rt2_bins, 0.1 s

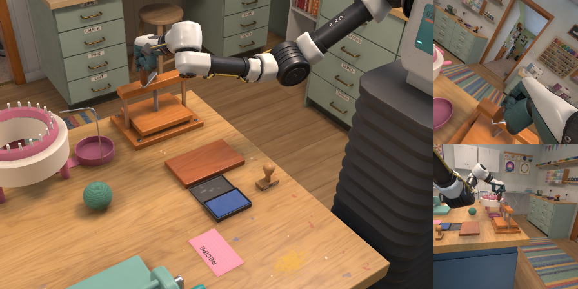R 559 -548 234, 15 -31 -94, 14 -93 33, 0, tips 21 44 81, 17 50 125, 6 43 74, -10 40 67, -22 39 60. Camera 1086 591 946, -45 -64 -62, -83 56 2

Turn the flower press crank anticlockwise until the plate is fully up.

0 113 137 128 128 128 128 255 128 128 128 128 128 128 128 128 128 128 128 128 128 128 128
